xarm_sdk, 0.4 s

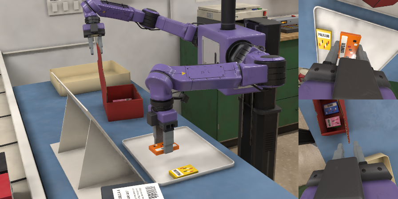R 603 -181 1110, 0 42 -91, 100 -2 -1, 29. L 486 510 951, 0 0 -100, 24 -97 0, 48. Base. Camera 749 1532 1481, -20 -92 -34, -97 23 -5
right.set_servo_cartesian([602.6, -181.0, 1110.5, -179.4, -25.1, 88.6])
right.set_gripper_position(265)
left.set_servo_cartesian([486.4, 509.9, 950.6, 179.8, -0.1, 14.0])
left.set_gripper_position(437)
base.move(0.0, 0.0, 0.0)

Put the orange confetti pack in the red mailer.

right.set_servo_cartesian([602.5, -182.4, 1110.3, -179.5, -25.2, 88.6])
left.set_servo_cartesian([498.3, 406.8, 992.7, 179.8, 0.1, 10.1])
left.set_gripper_position(349)
